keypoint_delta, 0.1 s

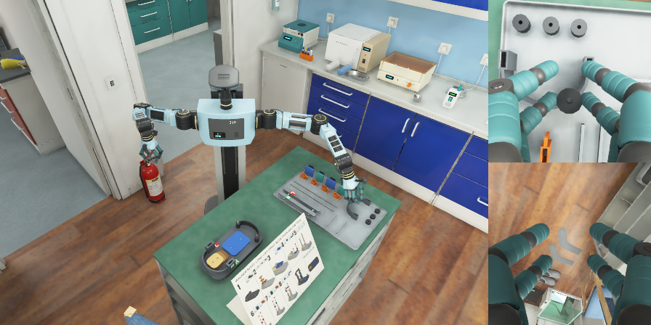R -502 1139 1300, 0 100 0, 97 0 -26, 37, tips 19 -26 131, 19 27 131, -19 27 131, -19 -27 131. L 553 1209 1060, 38 87 -32, -65 0 -76, 21, tips 18 19 131, 19 -18 131, -19 -20 131, -19 20 131. Base. Camera 1314, 0 67 74, 100 1 0

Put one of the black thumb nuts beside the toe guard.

R500500500495500501504500498t500499500i500500500m500500500r500500500 L444495499464499483487499471t500500500i500500500m500506498r500494498 B500500500
